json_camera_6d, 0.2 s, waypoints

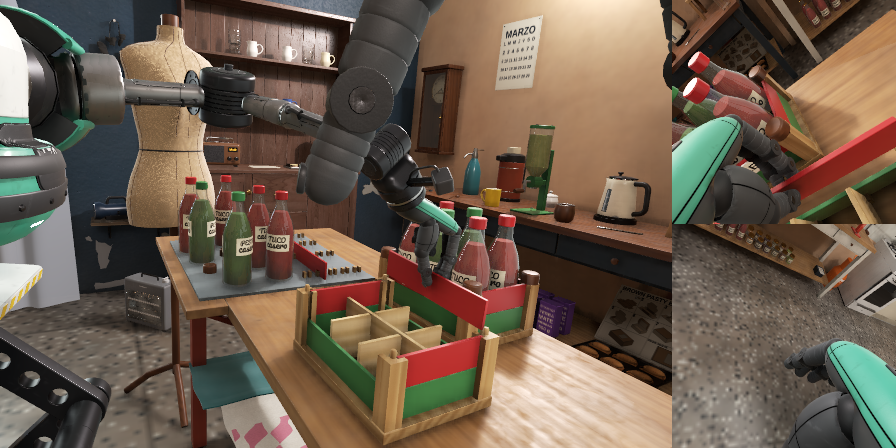R 57 -13 120, -7 97 21, 100 7 -3, 96, tips 15 -12 123, 21 106 124, 4 106 125, -13 107 122, -28 104 102. L 152 85 687, -5 97 24, -86 8 -51, 1, tips 15 -38 124, 24 -54 126, 6 -55 125, -10 -43 56, -22 -41 51. Base. Camera 368, 6 -98 -21
{"right": {"position": [0.057, -0.013, 0.120], "rotation": [0.045, -0.211, 0.977, 0.997, 0.075, -0.030], "gripper": 0.096, "thumb": [0.015, -0.012, 0.123], "index": [0.021, 0.106, 0.124], "middle": [0.004, 0.106, 0.125], "ring": [-0.013, 0.107, 0.122], "little": [-0.028, 0.104, 0.102]}, "left": {"position": [0.152, 0.085, 0.687], "rotation": [0.510, 0.230, -0.829, -0.859, 0.076, -0.507], "gripper": 0.001, "thumb": [0.015, -0.038, 0.124], "index": [0.024, -0.054, 0.126], "middle": [0.006, -0.055, 0.125], "ring": [-0.010, -0.043, 0.056], "little": [-0.022, -0.041, 0.051]}, "base": [0.000, 0.000, 0.000]}

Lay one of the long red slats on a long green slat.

{"right": {"position": [0.057, -0.013, 0.120], "rotation": [0.045, -0.211, 0.976, 0.997, 0.075, -0.030], "gripper": 0.096, "thumb": [0.015, -0.012, 0.123], "index": [0.021, 0.106, 0.124], "middle": [0.004, 0.106, 0.125], "ring": [-0.013, 0.107, 0.122], "little": [-0.028, 0.104, 0.102]}, "left": {"position": [0.151, 0.090, 0.689], "rotation": [0.510, 0.230, -0.829, -0.858, 0.077, -0.507], "gripper": 0.001, "thumb": [0.016, -0.050, 0.120], "index": [0.022, -0.047, 0.123], "middle": [0.006, -0.049, 0.123], "ring": [-0.011, -0.042, 0.056], "little": [-0.022, -0.041, 0.051]}, "base": [0.000, 0.000, 0.000]}
